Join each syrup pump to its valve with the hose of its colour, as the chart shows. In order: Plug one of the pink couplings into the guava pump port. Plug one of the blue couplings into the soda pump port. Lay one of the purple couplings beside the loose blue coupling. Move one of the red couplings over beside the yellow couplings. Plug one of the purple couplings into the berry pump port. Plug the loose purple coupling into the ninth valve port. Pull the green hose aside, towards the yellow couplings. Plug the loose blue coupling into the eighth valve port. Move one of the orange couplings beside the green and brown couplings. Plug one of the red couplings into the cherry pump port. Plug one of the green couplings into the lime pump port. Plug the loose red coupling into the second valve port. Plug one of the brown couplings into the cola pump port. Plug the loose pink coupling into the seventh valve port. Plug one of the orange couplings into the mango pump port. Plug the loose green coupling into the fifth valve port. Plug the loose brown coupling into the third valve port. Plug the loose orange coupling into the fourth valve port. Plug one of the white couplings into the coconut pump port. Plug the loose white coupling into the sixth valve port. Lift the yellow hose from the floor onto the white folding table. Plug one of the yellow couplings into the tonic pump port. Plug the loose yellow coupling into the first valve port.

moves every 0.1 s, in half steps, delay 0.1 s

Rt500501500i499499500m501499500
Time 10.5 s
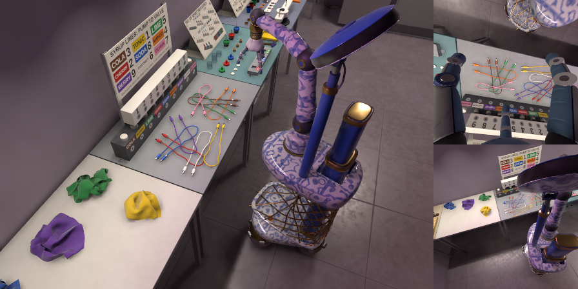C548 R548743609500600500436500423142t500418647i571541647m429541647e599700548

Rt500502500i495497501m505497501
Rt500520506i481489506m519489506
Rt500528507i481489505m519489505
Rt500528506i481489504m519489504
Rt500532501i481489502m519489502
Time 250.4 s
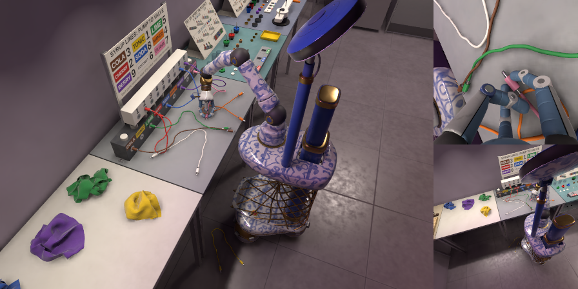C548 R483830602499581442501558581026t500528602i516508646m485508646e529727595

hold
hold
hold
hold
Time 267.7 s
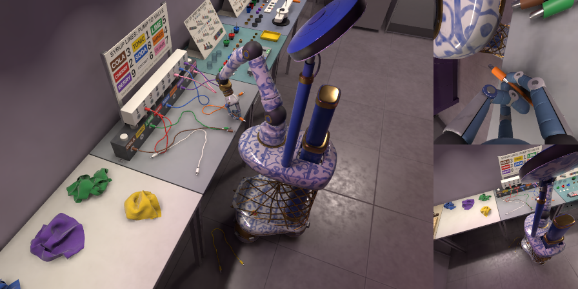C548 R531831601539584463439554558018t500528601i509504646m490505646e543714590

R501480501
R500468506500494500500
R498460514497484500500
R497456524496470499500
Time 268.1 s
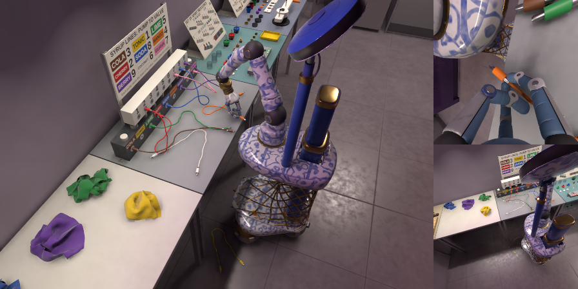C548 R531827602540584463438554557019t500528601i509506647m489506646e545713588

R497458535496456499500
R496466548496438499500
R495478558494426497500
R494486565493416496500
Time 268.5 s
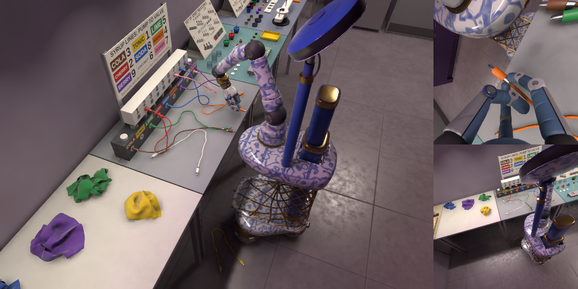C548 R531819609549583475424555534019t500528602i509506647m489506646e546711586

R495492567493412496500
R494494568494410495500
R494494568497410494500
R494494568498410493500
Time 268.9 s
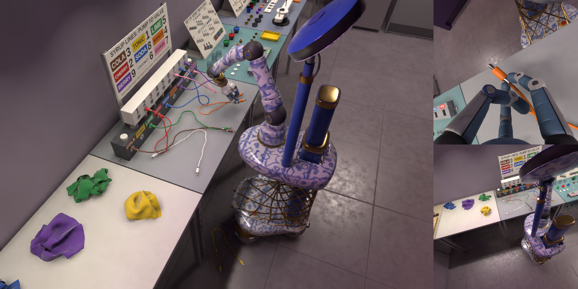C548 R531816624558581504421558481019t500528601i509506647m489506646e544712585

R495492567498408493500
R494492565498408493500
R494492562501410493500
R492488561503410494500
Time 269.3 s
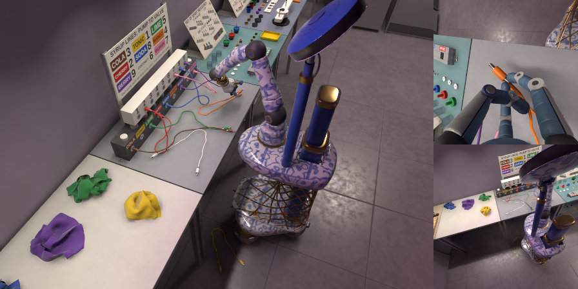C548 R529815639548579538451560437019t500528602i509506647m489506646e547709582

R488484551503412494500
R474480533501416493500
R459476514501420493500
R442470489504426493500
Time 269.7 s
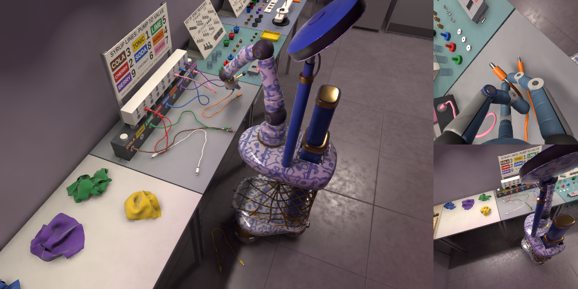C548 R524811651517576562507562422019t500528601i509506647m489506646e557704574

R425464469504430493500
R409466451504434493500
R400474440504438493500
R396480433505438491500
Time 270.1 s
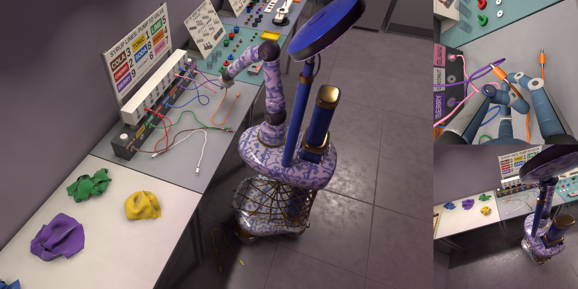C548 R509805646492575566542563434019t500528601i509506647m489506646e560702568

R396482433507438493500
R396478439507442493500
R399474447504448493500
R401466460503456491500
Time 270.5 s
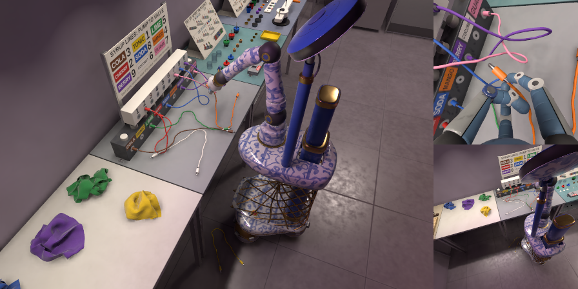C548 R487800633469573562569561462019t500528602i509506647m489506646e560701565

R406462475502466489500
R416476490501478487500e470514538
R428498504499486486500e459522550
R441530511500494489500
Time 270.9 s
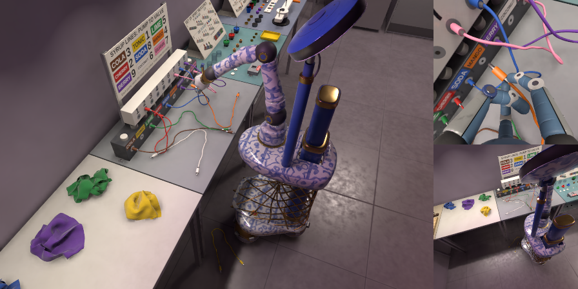C548 R467794626462575554582555482019t500528601i509506647m489506646e555703569

R451560509500498489500
R459580511500498492500
R466588513
R471578511501500499500
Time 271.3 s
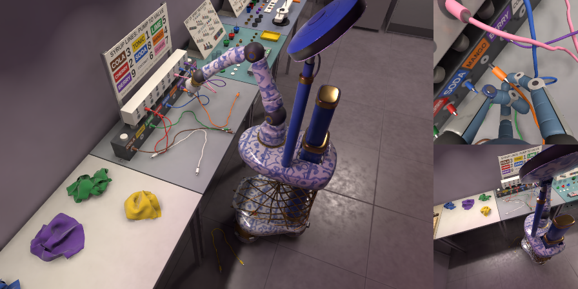C548 R456805629467579552587547484019t500528602i509506647m489506646e542710579

R472560509
R474538511500500500500
R481522509
R486508506
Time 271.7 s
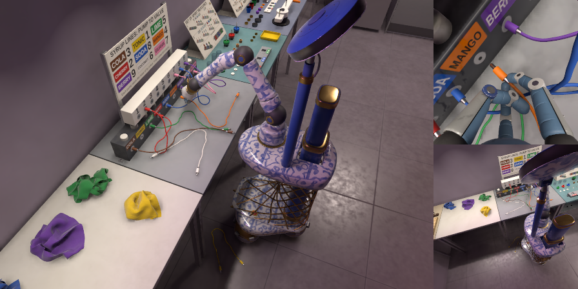C548 R450818631468579552587546484019t500528601i509506647m489506646e532718584

R490502505
hold
hold
hold
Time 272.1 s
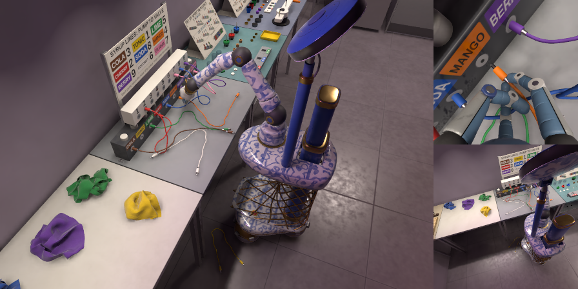C548 R448819632468579552587546484019t500528601i509506647m489506646e530720585

hold
R496498502503494506500
R490498502506490511500
R490496502506490511500
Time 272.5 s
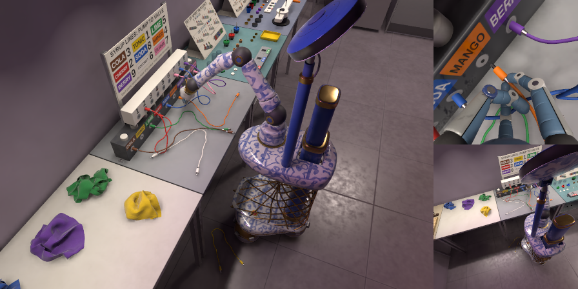C548 R447819632464577552586549487019t500528602i509506647m489506646e531719585

R492498500505492510500
R492498500
R490500502
R487500505500498500500
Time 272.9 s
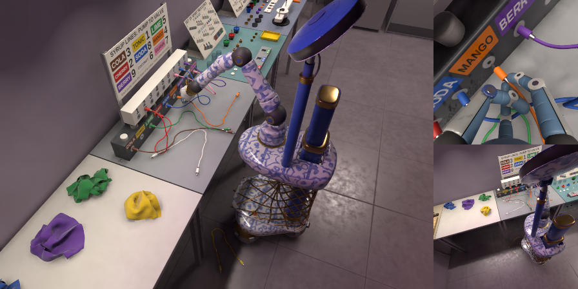C548 R445819633458574553584554492019t500528601i509506647m489506646e530719584

R486498506
R486496506
R482496505
R476498508
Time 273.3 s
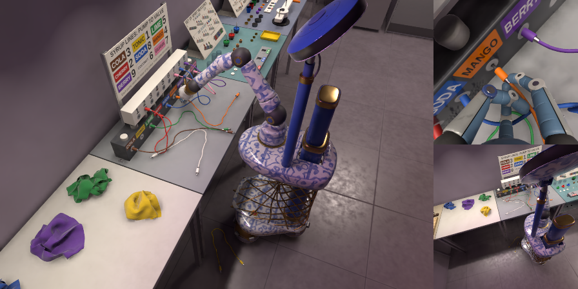C548 R443818633458574552584553493020t500528602i509508647m489508647e530720584

R473498508
R472496509t500499499
R466496513
R464498513
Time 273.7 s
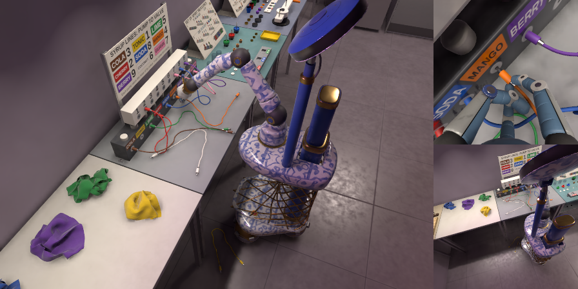C548 R441817634459574552585553492028t500528601i508516647m489516647e528721585

R466500513
R468502514t500501501
R469500512t500501502
R472500512
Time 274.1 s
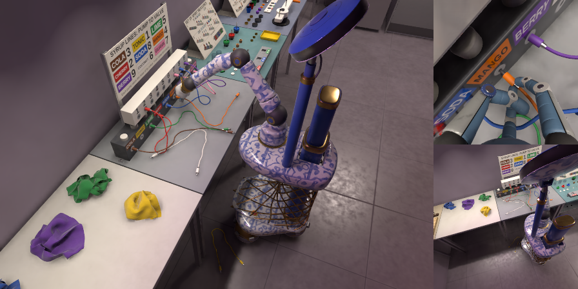C548 R439816634460575552585552491037t500528601i508523647m489524647e528722586

R472500512
R472502512
R475504512
R488512510
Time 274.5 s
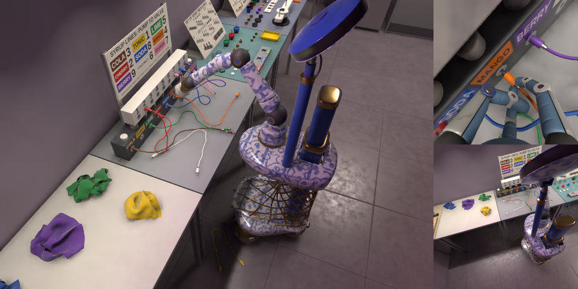C548 R438815634460575552585551491038t500529602i508524648m489524647e528722586

R500520506
R506522503
R507514501
hold
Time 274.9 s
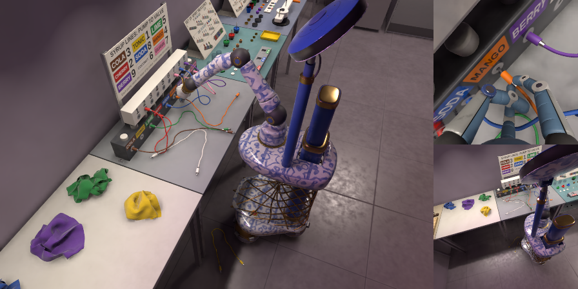C548 R441818634459575552585552492027t500528603i509515648m489515647e529721585

R497502503i491493496m509493496
R494502503i491495496m509496496
Ri491496496
hold
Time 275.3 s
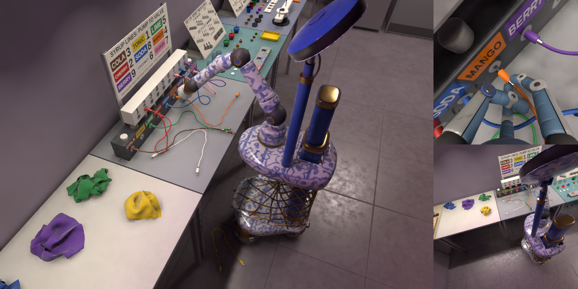C548 R441818634458574552584553493024t500528603i508513648m489512647e529720585

hold
R497500503
R500500500
R507502498
R513502495
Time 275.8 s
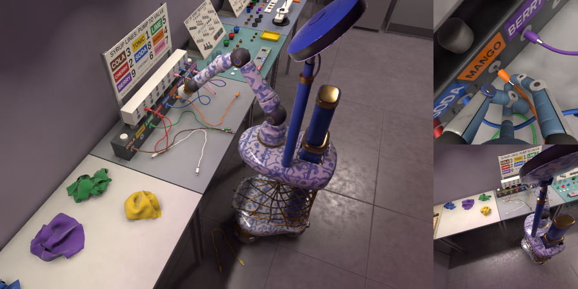C548 R442818634458574552584553493024t500529602i509512648m489512647e529720584

R518500492
R519498491i491498496
R519500491m509499496
R517500494
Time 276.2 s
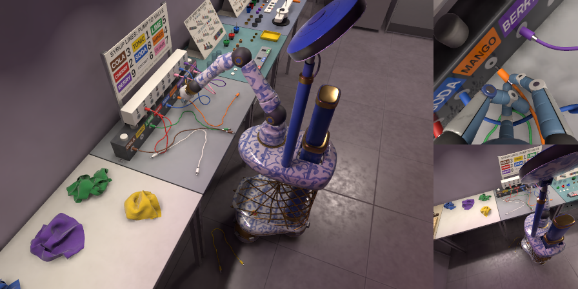C548 R445818632457574552584554493022t500528603i509510647m489510647e531718583

R513500495
R508500497
hold
hold
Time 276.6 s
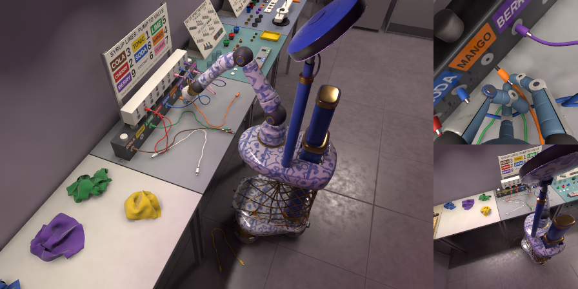C548 R448818631457574552584554493022t500528603i509510647m489510647e532717582

R492498503502500504500
R483498506503498511500
R482498508503498511500
R486498506503498508500
